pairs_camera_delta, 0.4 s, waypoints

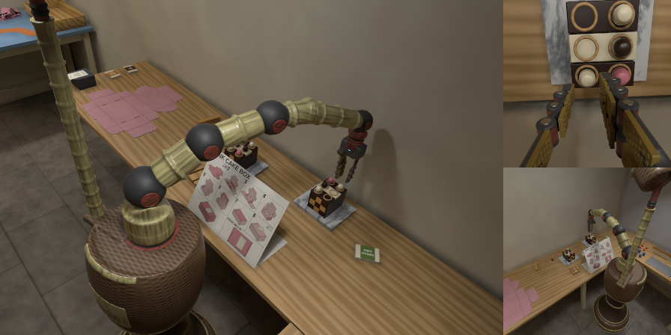R 391 34 1591, -8 76 65, -68 -52 52, 31. Base. Camera 1222, 7 -76 -65

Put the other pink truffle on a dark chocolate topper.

position x=+0 y=+0 z=-1 | base forward=+1 left=+3 turn_left=+0.0
